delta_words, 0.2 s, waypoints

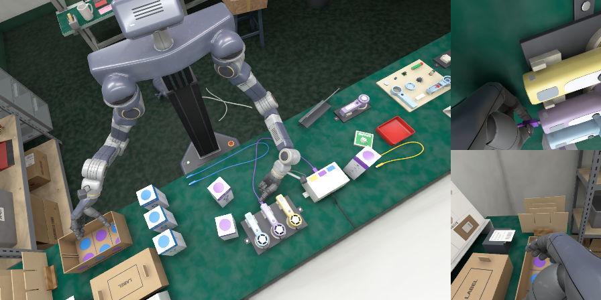R -598 864 113, 26 71 -66, -93 0 -36, 93, tips 15 -7 124, 21 101 125, 3 100 125, -13 101 122, -27 98 106. L 35 1069 256, -67 12 -73, -3 -99 -13, 0, tips 13 -42 122, 16 -58 125, 6 -44 65, -9 -41 57, -22 -41 52. Base. Camera 1111, -11 90 43, 99 12 0

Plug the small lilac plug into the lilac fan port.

R right 0 tipaway 0 open 1t500500500i500500500m500500500l500503499 L right 2 up 1 near 3 tipaway 1 tipleft 1t511457470i512547464m500499498r499500499l500499499
